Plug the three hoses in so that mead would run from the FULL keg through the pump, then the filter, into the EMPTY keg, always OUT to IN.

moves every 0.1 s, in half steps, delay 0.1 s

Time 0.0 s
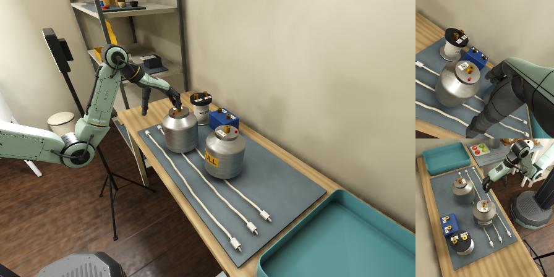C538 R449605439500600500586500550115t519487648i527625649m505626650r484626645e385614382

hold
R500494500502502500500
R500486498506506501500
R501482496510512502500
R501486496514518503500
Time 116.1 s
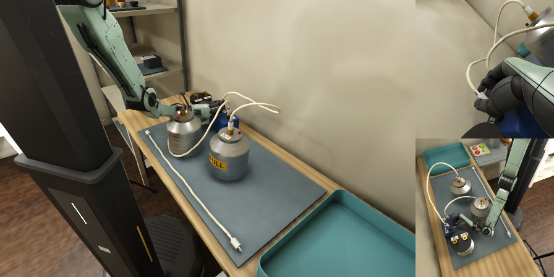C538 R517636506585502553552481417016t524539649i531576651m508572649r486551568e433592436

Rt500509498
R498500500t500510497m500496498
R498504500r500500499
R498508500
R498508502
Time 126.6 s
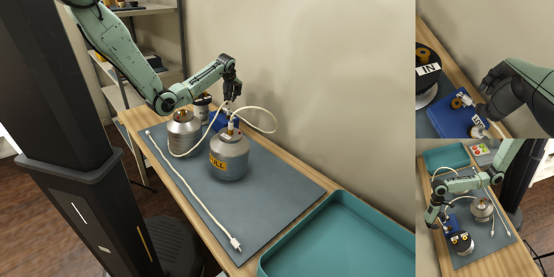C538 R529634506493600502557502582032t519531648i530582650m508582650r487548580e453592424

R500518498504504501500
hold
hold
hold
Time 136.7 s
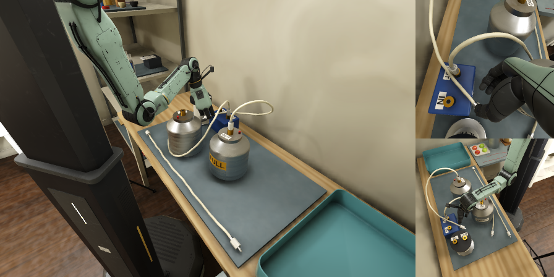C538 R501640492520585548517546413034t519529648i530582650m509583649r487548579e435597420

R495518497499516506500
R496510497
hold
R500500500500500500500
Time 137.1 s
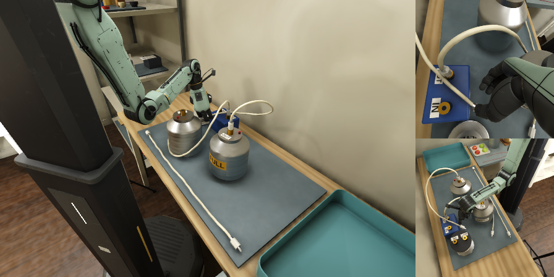C538 R500643491521586546509546411034t519529648i530582650m509583649r487548579e435597421

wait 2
R497506514496504511500t500498500i500503500m499503500
R495514527493506523500
R496520530495506524500
R499524526497504516500
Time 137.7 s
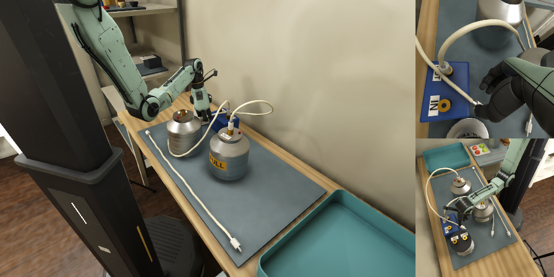C538 R499645495514589543502544410039t519527648i530585650m508585649r487548579e440594428

R500524518498502508500
R500524512
R499516506
hold
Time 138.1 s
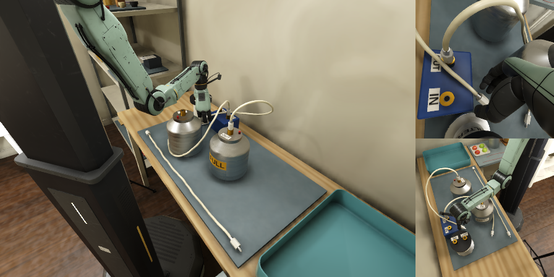C538 R499651498509590542498542409039t519527648i530585650m508586649r487548579e442593431

hold
hold
R500500500494496489500t500502500i500499500
R498502502488492479500t500505500i500495500m500496500
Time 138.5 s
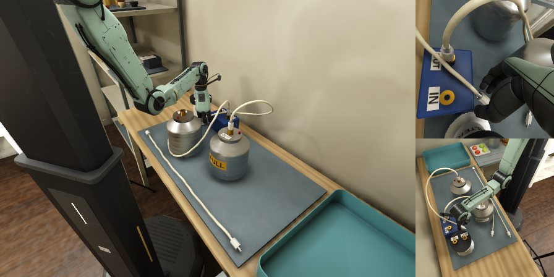C538 R499651498510590542499542409039t519527648i530585650m508586649r487548579e442593431

R498502502488494479500
R498502502491496486500t500504500i500495500
R500502500495498493500t501499500i500495500m500496500
Ri500495500
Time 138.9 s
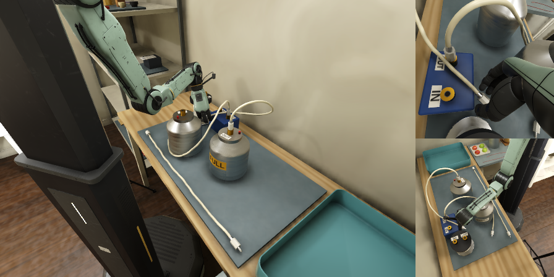C538 R499651499520591535508534406030t519531649i530580650m508582649r487548579e439593432

Ri500495500m500496500
R500496500i500495500m500496500
R498476502503498496500i500495500m500496500
R496458501504496491500i500495500m500496500
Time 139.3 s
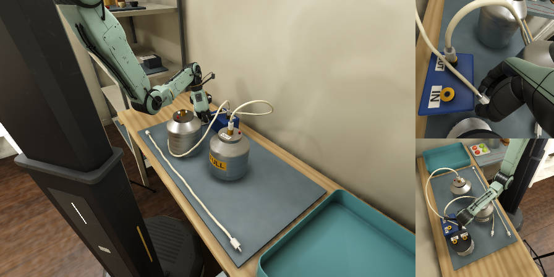C538 R499651498521591535509534406026t519530648i530574650m508577649r487548579e439593431

R490460498508490481500i500495500m500496500
R486468497511486474500i500495500m500496501
R490466498510486469500i500495500m500496501
R503456505506488469500i500494500m500496500
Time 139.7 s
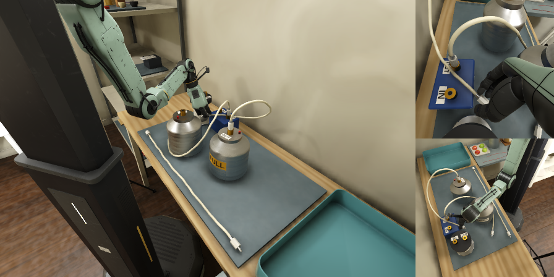C538 R497642499531585543522538410022t520528649i531568650m508572650r487548579e432597423

R526440515500496471500i500495500m500494500
R547426522493504472500m500494500
R557430523493506472500m500495500
R558442516496504471500t500505500i500498499m500499499
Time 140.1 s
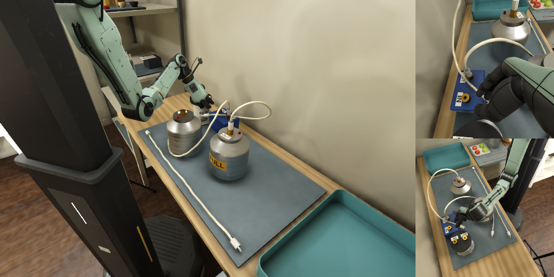C538 R505627502548577543531530410016t520528649i531562650m508565650r487548579e433595428

R544460507498498467500t501514498i499494498m500496498r500500498
R529478500501494464500t500505500i501500500m500498500r500500501
R515488499503490462500t500504500i500502500r500500501
R504488501505490464500t499503501r500500501
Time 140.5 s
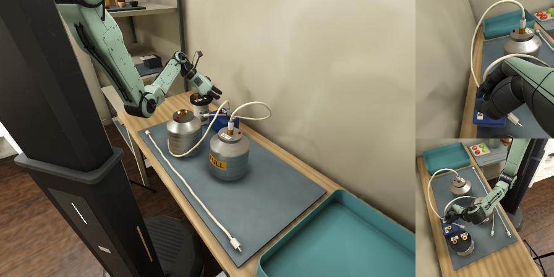C538 R515619503565563543539521410004t520537648i531559649m508562649r487548579e432596426

R498486502505490464500
R495484503503488464500t500506500i500500501
R493482503501488465500t500506500
R495476503500488467500t500506500
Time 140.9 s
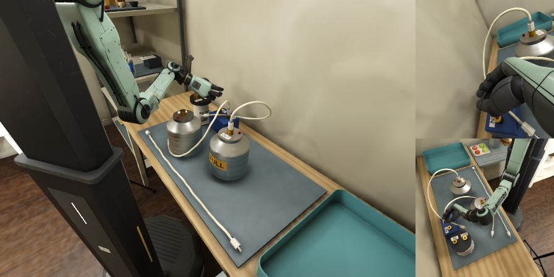C538 R515614504575544550551510415001t520542649i531562650m508562650r487548580e428598419

R500476508501490474500t500505500
R506478511502492480500t500505500
R507486507500496488500t500503499i500499499m500499499
Rt501512496i499494497m500494497r500500498
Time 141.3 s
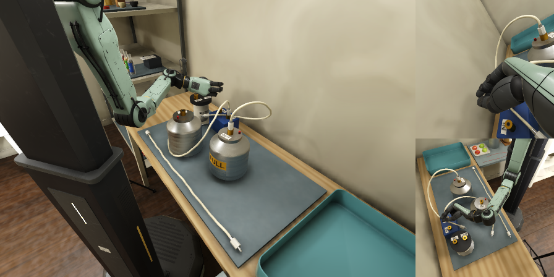C538 R515609506578530556558500419000t520548649i531562650m508562650r487548580e427598417

Rt502522491i497489495m499489494r500500496
Rt503523490i497489495m499489494
R498504498500500502500t502517493i498492497m499493496r500500497
R488518489500502510500t501507497i500500499m500501499r499500500
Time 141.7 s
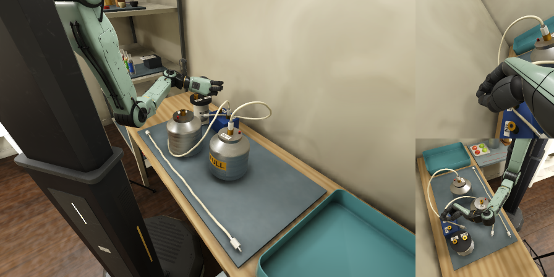C538 R515609506578529556558500419000t519551647i530560649m507559648r487548576e427598417

R477532481500504518500t500489500i502514501m500515501r500500502
R477540481502506529500t499476501i502522501m501524502r500500504
R486540487501508535500t499476502i501518501m500520502
R491540492501506537500i499514500m500513501r500500502
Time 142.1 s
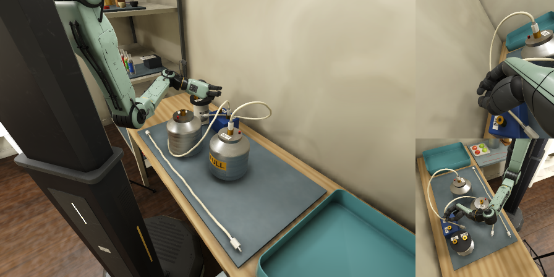C538 R511616503574541553554511417020t519537648i533576650m508577650r487548578e426599415

R493540495501504537500i498506500
R493540495500504539500i499503500m501502500
R493536493500504539500t501500500
R494534491501502537500
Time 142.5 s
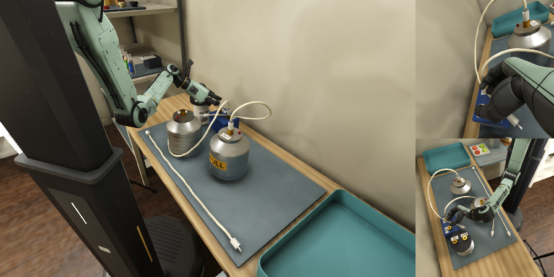C538 R509626501561560552546526415039t519527649i531585650m508585650r487548579e428598418

R494534489501502537500
R494534489500504539500
R494532489498506538500
R492528488498506538500
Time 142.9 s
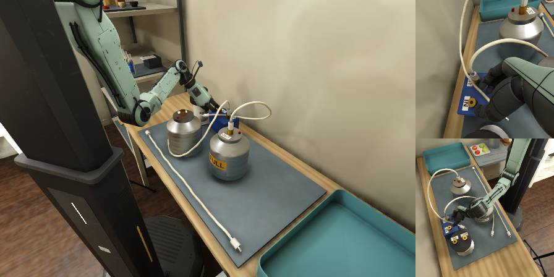C538 R507634499543574551534539414038t520528649i531585650m509585650r487548579e432597420

R490526488498506538500
R488522489497506536500
R485520491495506536500
R485516493495506536500
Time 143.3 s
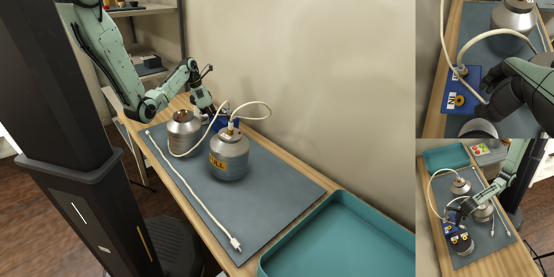C538 R503640496523584548518545413038t520528649i531585650m509585650r487548579e437596424

R485516495495504536500
R488518500497502528500
R491522504496502520500
R495524507498502512500
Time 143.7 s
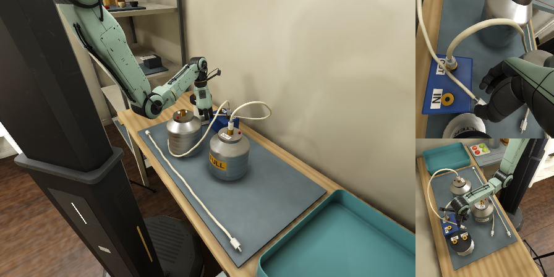C538 R499645496505589546505545411038t520528649i531585650m509585650r487548579e442594428

R498524512
R500522510
R500518508
R499510504
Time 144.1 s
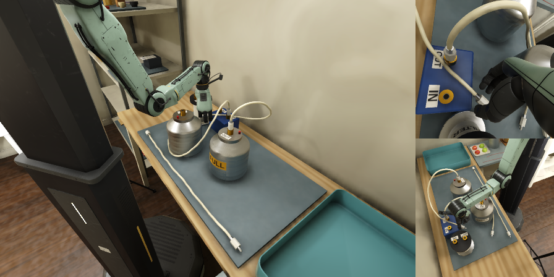C538 R499650498502589545503545411038t520528649i531585650m509585650r487548579e443593430

hold
R500500500
hold
Rt500501500i500497500m500497500
Rt500505500i500493500m500494500
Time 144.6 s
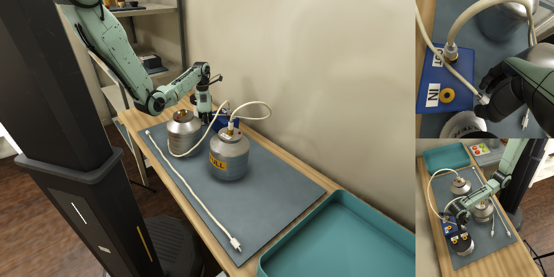C538 R499651498502589545503545411037t520528649i531584650m509585650r487548579e443593430

hold
Rt500504500i500493499m500494499
Rt500504500i500493499m500494499
Ri500494500m500494500
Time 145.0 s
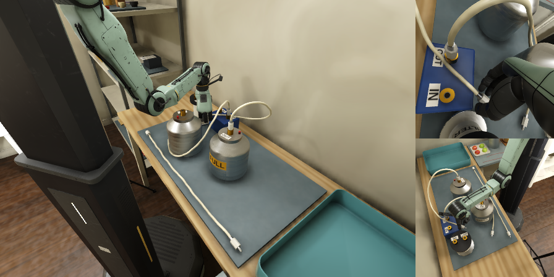C538 R499651498502589545503545411026t520532649i531577650m509578650r487548579e443593430

Rt500504500
Rt500504500i500496500m500496500
Rt500499500i500494500m500494500
Rt500501500i499499500m500499500
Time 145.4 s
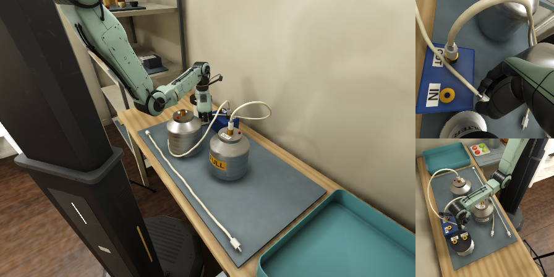C538 R499651498502589545503545411018t520534649i531571650m509572650r487548579e443593430

Rt501512497i499496498m499496498r500500499
Rt501523494i498493497m499494496r500500496
Rt502528491i498489496m499489495
Rt502525491i498488496m499489495r500500496
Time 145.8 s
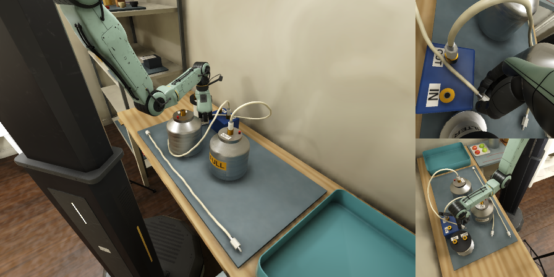C538 R499651498502589545503545411015t520537649i531570650m508572650r487548576e443593430

Rt502526491i498487495m499487494r500500497
Rr500500497
Rt502524492r500501497
R500496500i497488496r500501497
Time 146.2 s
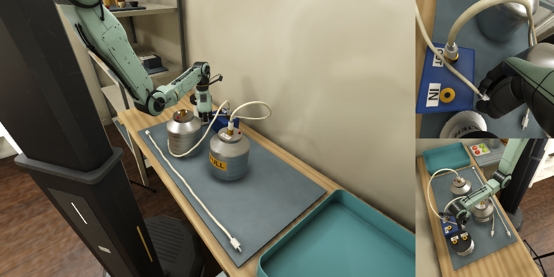C538 R499651498502589545503545411014t520538648i532569650m508572650r487549573e443593430

R502478498501500496500
R503460495504498489500r500501497
R502460488508496479500
R502470482512496472500
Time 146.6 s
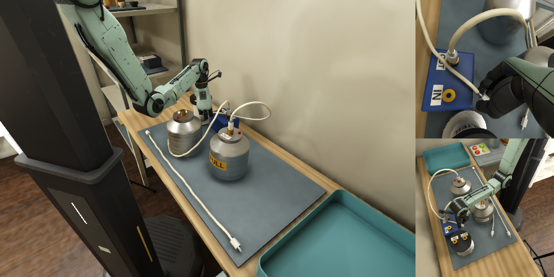C538 R500644497509587548508547412014t520538648i531570650m507572650r487550569e440594427

R502474478513496468500m500488495r500501498
R508472481513496466500
R518462491509498463500
R528452502505502462500
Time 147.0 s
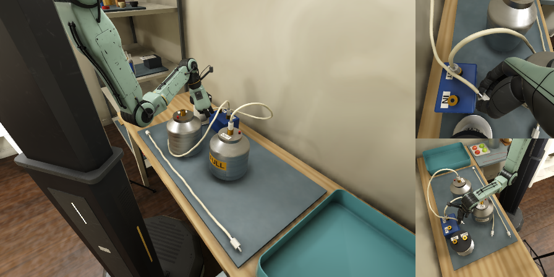C538 R503637494529578555523550417014t520538648i531570650m508572650r486551567e432598416

R536450513501508465500t501522493i498489496m500489496r500501500
R537454522497512465500t501523492i497488495m499488495
R522470523497510465500t501525491
R506484520499506463500
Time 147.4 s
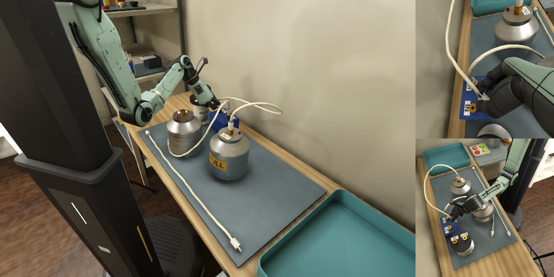C538 R511627497552568552530542414014t520538648i531570650m507571650r486552567e431598419

R493490515501502464500
R489488512501498464500t500522493i498488496m500489495
R493482513499494465500t500524491i498487495m500488494
R501476515495492464500t500522493i498488496m500489495
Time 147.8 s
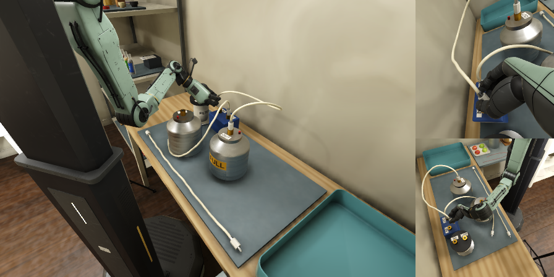C538 R510623501568552552542531415013t520538648i531570650m507571650r486552567e428598417

R507470514491492465500t500523492
R509466514488492467500t500524492i498487496m500488495
R512462513488490467500i498487495
R512462513490490467500
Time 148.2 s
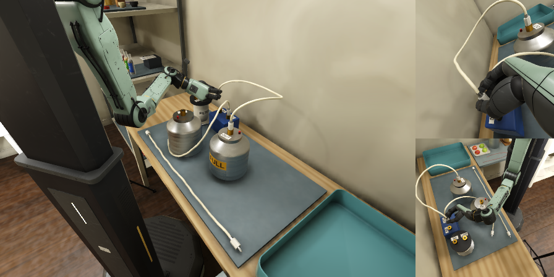C538 R513615504576538553553512416013t520538648i531569650m508572650r486552567e427598417

R514468513493492474500
R516472513496494481500
R511484508498496489500
hold
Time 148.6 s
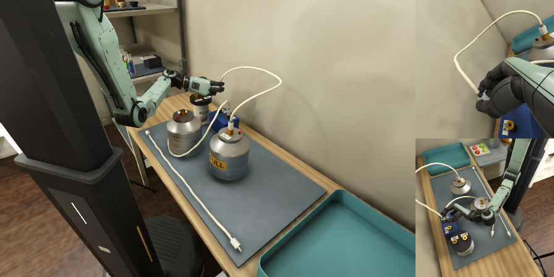C538 R516609507578529556558500419013t520538648i532569650m508571650r486552567e427598417

hold
hold
hold
hold
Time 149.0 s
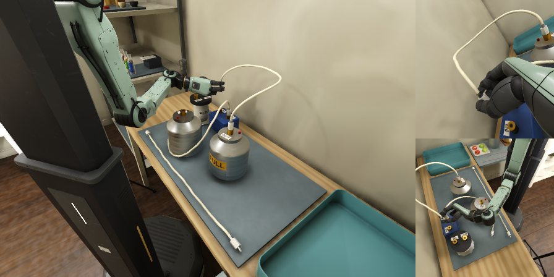C538 R515609506578529556558500419013t520538648i532569650m508571650r486552567e427598417

hold
hold
hold
hold
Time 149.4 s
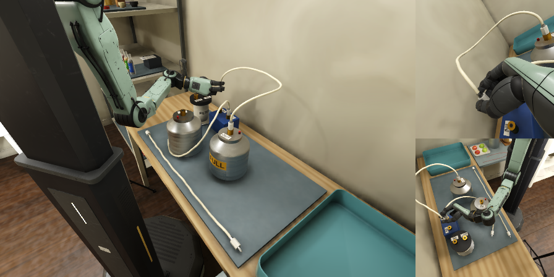C538 R515609506578529556558500419013t520538648i532569650m508571650r486552567e427598417

R500502500
R500512500e500512502
R500526500e500528502
R500540500e500538502
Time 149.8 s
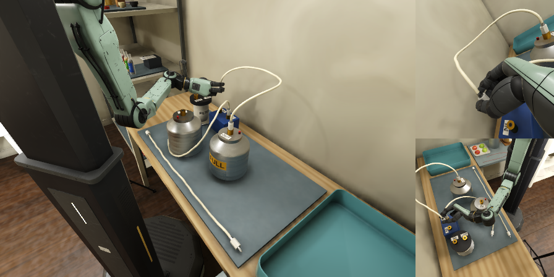C538 R515612506578529556558500419013t520538648i532569650m508571650r486552567e427601417

R500550500e500540502
R500546500e500540502
R500542500e500540502
R500538500e500540502
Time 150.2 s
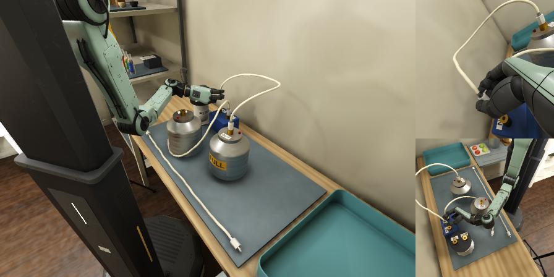C538 R515622506578529556558500419013t520538648i532569650m508571650r486552567e427610417

R500538500e500540500
R500538500e500540500
R500536500e500540500
R500528500e500540500
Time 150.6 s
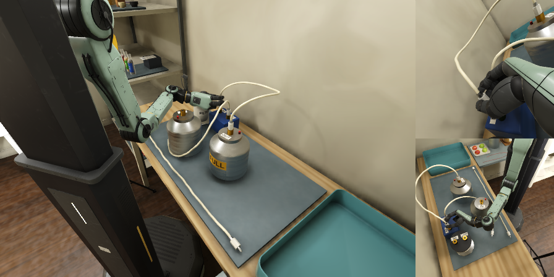C538 R516631507578529556558500419013t520538648i532569650m508571650r486552567e427619417

Re500526500
hold
hold
hold
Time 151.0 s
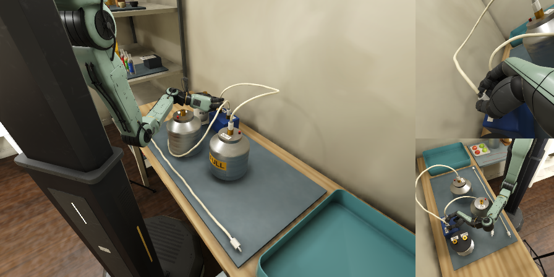C538 R516632507578529556558500419013t520538648i532569650m508571650r486552567e427622417

hold
hold
R500512500493500496500
R502520500485500493500t501535485i496482492m499483491
R502518502489500494500t502539482i495480491m499481490
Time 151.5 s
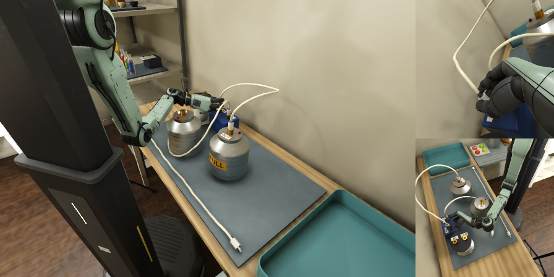C538 R516634506578530555558496419013t520538648i532569650m508571650r486552567e427622417

R500512502t502541482i495479491m499479490
R500510500
R498512498
R498512500t503540482m497479489
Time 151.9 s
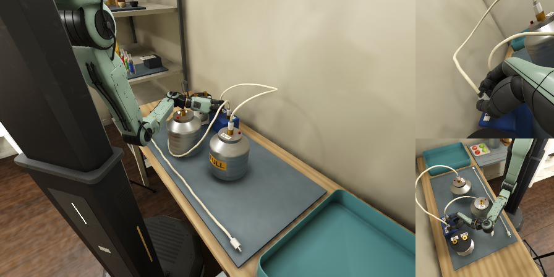C538 R516636507579530554558492419013t519539648i530569650m510572650r486552567e427622418

R498512500498500500500
R500510500496500499500
R498510500
R498514500496500501500
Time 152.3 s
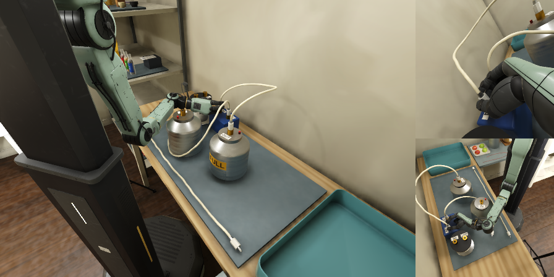C538 R516637507579529553558491419013t519539648i530569650m509572650r486552567e427622418

R500516502
R500518502494500501500
R498522502492500500500
R498524502492500500500t505540482
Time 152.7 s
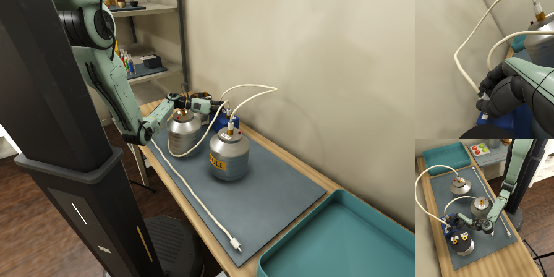C538 R516638507580530552558488419012t520539648i531570650m509572650r486552567e427622419

R497526504492498500500
R499530504490498500500
R499532504490500500500
R497534504
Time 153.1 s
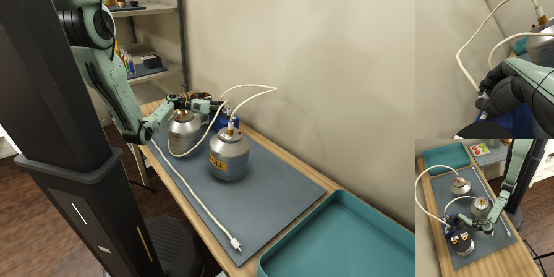C538 R516639507580530551558482420012t523541648i531572651m509573650r486552567e428621420

R499536504493500503500
R499538504
R500536502
R500526500502500509500
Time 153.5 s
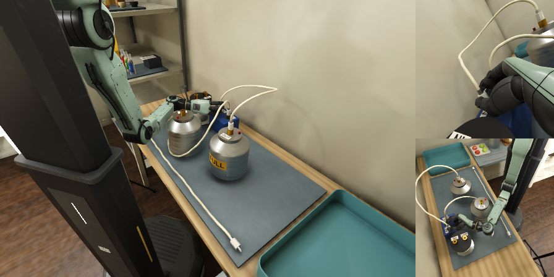C538 R515639507581529550557479421012t525543648i532574651m510574651r486552567e428621421

R502516498510500512500
R502508498510500510500
R500504498507500507500
R502506498505500505500
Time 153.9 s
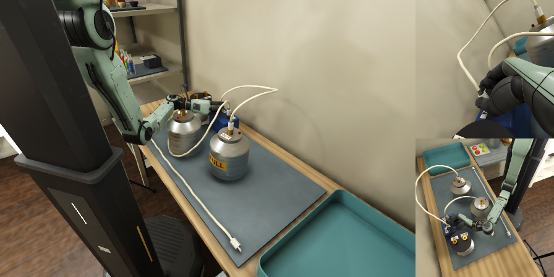C538 R515639507580530552558485420012t522542648i531573651m509574651r486552567e427622419

R500510500
R500510500
hold
hold
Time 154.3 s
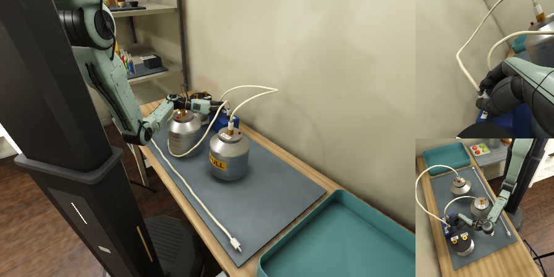C538 R515638507580529553558487419012t522542648i531572651m509574651r486552567e427622419

R500514500498500502500
R498518502496500501500
R496522501496500501500
R496524501494500501500
R495528503494500501500
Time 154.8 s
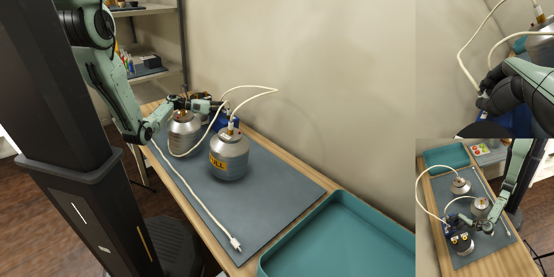C538 R515639507580529552558484420012t523542648i531573651m509574651r486552567e427622419

R495532503493500503500
R493534503493500503500
R495530503494500501500
R496532501
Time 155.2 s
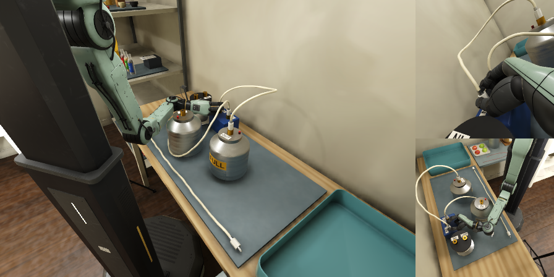C538 R515640507581528551557480420012t523542648i532573651m509574651r486552567e427621420

R496534501
R496534501
R496532501
R500522500502498509500
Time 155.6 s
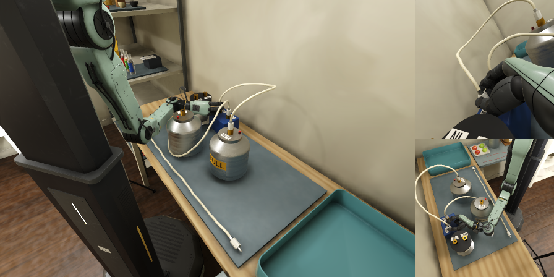C538 R515640507582528550556479420012t524543648i532574651m510575651r486552567e427621421

R502512498506498511500
R505502497508500512500
R505496497508500510500
R503498496507500505500
